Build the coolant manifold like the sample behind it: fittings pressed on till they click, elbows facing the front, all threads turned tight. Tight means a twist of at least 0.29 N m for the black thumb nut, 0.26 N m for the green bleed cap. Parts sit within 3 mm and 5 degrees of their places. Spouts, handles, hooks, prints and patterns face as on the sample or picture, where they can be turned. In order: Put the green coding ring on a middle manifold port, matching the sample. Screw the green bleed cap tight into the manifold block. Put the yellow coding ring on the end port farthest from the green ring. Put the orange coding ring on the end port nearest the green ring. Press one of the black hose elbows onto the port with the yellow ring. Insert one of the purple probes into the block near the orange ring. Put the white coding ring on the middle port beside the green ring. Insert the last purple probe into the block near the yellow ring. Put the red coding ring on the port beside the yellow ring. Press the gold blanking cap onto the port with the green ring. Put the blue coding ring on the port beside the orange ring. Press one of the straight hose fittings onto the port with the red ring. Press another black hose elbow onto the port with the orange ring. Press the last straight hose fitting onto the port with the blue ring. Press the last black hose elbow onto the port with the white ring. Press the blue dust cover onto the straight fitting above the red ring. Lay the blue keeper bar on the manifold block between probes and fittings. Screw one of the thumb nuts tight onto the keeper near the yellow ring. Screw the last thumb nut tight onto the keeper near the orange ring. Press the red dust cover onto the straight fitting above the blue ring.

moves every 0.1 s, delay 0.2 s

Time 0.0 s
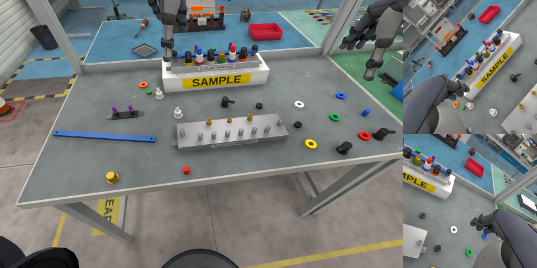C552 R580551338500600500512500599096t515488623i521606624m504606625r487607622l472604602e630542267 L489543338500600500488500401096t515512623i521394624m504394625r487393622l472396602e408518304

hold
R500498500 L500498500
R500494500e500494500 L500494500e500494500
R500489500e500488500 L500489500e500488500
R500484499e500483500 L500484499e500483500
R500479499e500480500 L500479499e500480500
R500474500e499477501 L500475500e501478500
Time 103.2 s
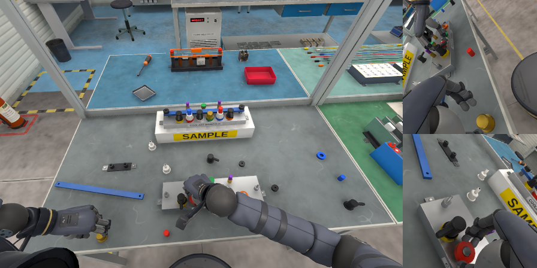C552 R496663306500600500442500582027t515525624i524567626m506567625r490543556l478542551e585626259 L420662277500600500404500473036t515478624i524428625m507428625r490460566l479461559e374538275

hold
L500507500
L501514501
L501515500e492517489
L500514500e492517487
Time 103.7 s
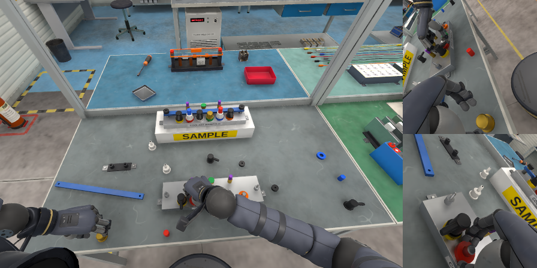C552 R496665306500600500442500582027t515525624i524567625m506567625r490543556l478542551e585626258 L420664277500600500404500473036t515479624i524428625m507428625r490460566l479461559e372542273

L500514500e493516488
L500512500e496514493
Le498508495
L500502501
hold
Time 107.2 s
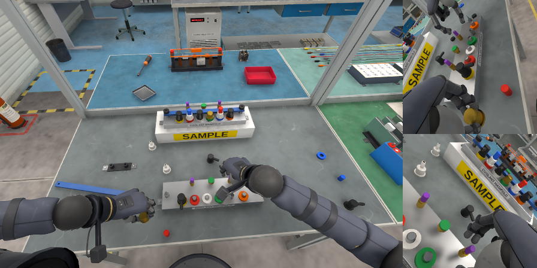C552 R529652318500600500464500593043t515518625i524576625m506575625r490540566l479539559e605617256 L459657289500600500418500443015t514468624i524438625m505438625r489457556l478458551e368572255

R549504518500511500500 L546488514500488500500
R549505518500511500500 L547488514500488500500
R550505519500511499500 L548487514500488500500
R551504519500511499500 L548488514500487501500
R550504519500511500500 L548489514500486501500t506469486i496519492
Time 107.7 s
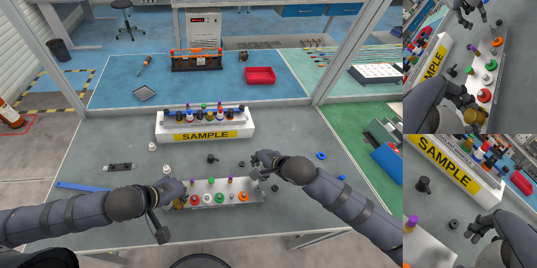C552 R559655330500600500487500599043t515518625i524576625m506575625r490540566l479539559e619608248 L487649299501600500435500424015t514468624i524438625m505438625r489457556l478458551e392611264

R549505518500511500500e512487497 L547491513500486500500
R549504518500511500500 L541495511501487500500
R549504518500511500500 L534501510501488500500e546514508
R549504518501511499500 L528511508500493500500
R549504519501511499500 L523518507
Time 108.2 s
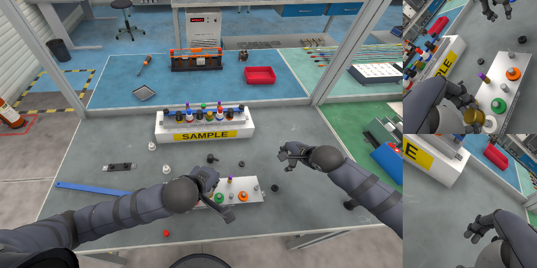C552 R583657340499600499506501600043t515518625i524576625m506575625r490540566l479539559e623602246 L509646305500600500455500411015t515468624i524438625m505439625r489457556l478458551e420626271

R549504518500511500500 L514521504
R549504518500512500500 L505519502
R548504518500513499500 L500511500
R545504518500513499500
R539505515501511499500 L500500499
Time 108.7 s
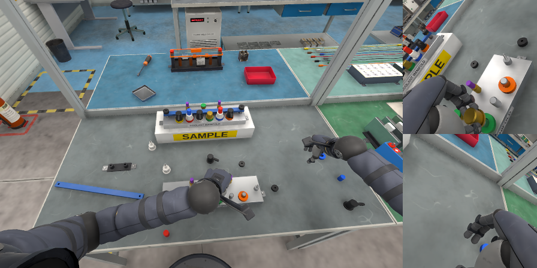C552 R614660352500600499530501595043t515518625i524576625m506575625r490540566l479539559e624600250 L517656308500600500458500409015t515468624i524438625m505439625r489457556l478458551e430629271

R533505512501508500500 Lt504469487m501515493
R526506510500504500500
R519506507
R510504503
hold
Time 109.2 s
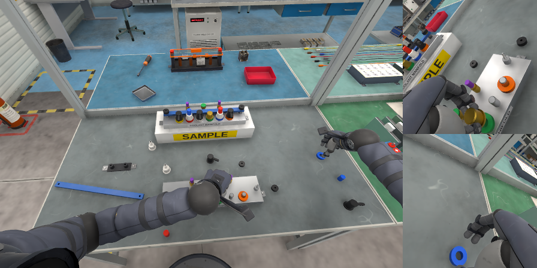C552 R631663358499600499542501591043t515518625i524576625m506575625r490540566l479539559e621600257 L517656308500600500458500409016t515469624i524438625m506438625r489457556l478458551e430629271

hold
hold
L499504499502500501500
L498509499503500501500
L498513499
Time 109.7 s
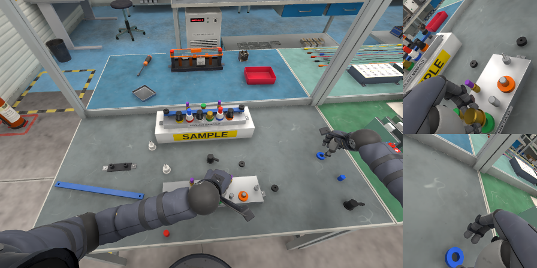C552 R631664358500600500542500591043t515518625i524576625m506575625r490540566l479539559e621600257 L517657308499600501458500409016t515469624i524438625m506438625r489457556l478458551e430629271

L499514499501500500500
L500515500
L500515500
L499515499
L499519499t505467485i498515494e497501499
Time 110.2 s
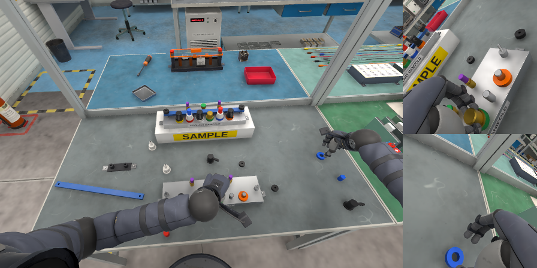C552 R631664359500600500542500591043t515518625i524576625m506575625r490540566l479539559e621600258 L517663308499600504458503409015t514469624i524439624m506439624r489457556l478458551e429630269

L499519499
L499519499
L499519499
hold
L499518499
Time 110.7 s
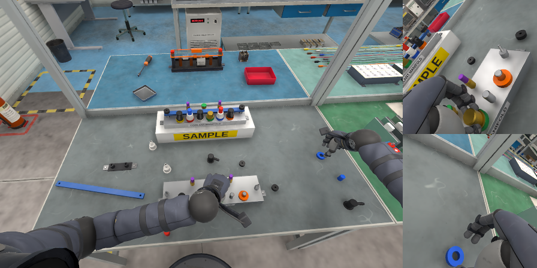C552 R632663359500600500542500591043t515518625i524576625m506575625r490540566l479539559e622600258 L518663309501600505458505409015t514470624i524440624m506439624r489457556l478458551e429630270

L499513499
L499507499
L499501499
L499497499
L499496499
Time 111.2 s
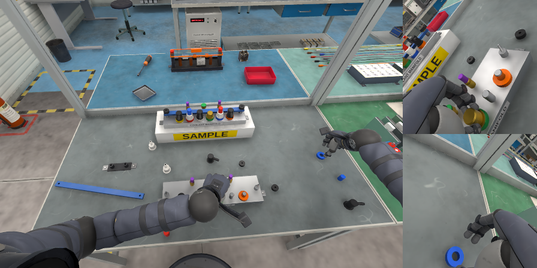C552 R631663358500600500542500591043t515518625i524576625m506575625r490540566l479539559e621600257 L517662308499600503458503409015t514469623i525439624m506438625r489457556l478458551e429630269

hold
hold
L500497500
R500502499t500498500i500501500m500502500
R499511499
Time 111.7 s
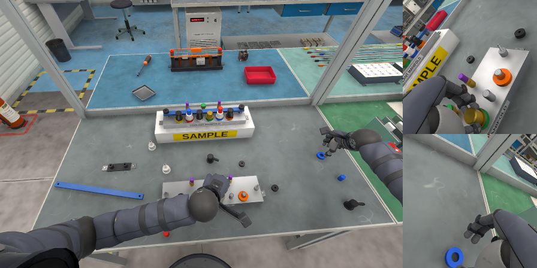C552 R631663358500600500542500591043t515518625i524576625m506575625r490540566l479539559e621600257 L517662307499600503458502409016t515469623i525438625m507438625r489457556l478458551e428630269

R499519499
R499521499i500501500
R500518499
R499511499
hold
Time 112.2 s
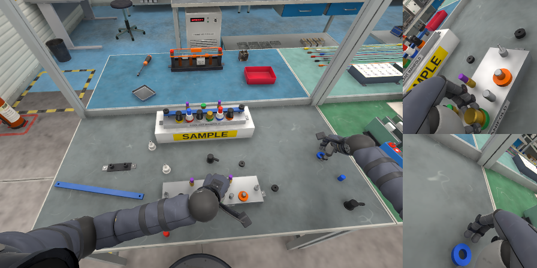C552 R631672358500600500542501591046t515517625i524577625m506577625r490540566l479539559e618603258 L517662308499600503458502409016t515469623i525438625m507438625r489457556l478458551e428630269

hold
Rt500505500i500495500m500496500 L500498500t502483495i498509498m499509497
R500500499 L500499500t499500500i500501500m500501500
Rt500505500m500496500 Lt500501500i500498500m500498500
Rt500505500i500495500m500496500 Lt500502500i500497500m500497500
Rt500505500m500496500 Lt500502499i500496499m500496499
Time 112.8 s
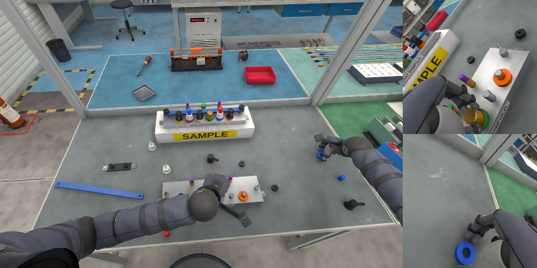C552 R631673358500600500542500591039t515520625i524573625m506574625r490540566l479539559e618603258 L517662308499600503458502409018t514471624i526438625m506438626r489457556l478458551e429630269

Rt500505500i500496500m500496500 L500498499t500507500i500492500m500492500r500501502l500501501
Rt500505499i500495500m500496500 L499488500t501507500i499493500m500492500r501504503l501503503
Rt500506499m500496500 L495480502r500501505l501502505
Rt500502500i499500500m500501500 L482482511m500498500r500501504
R499499500t500508498i499498499m500498499r500500499l500500499 L467490521i499499500r500499505e469486509
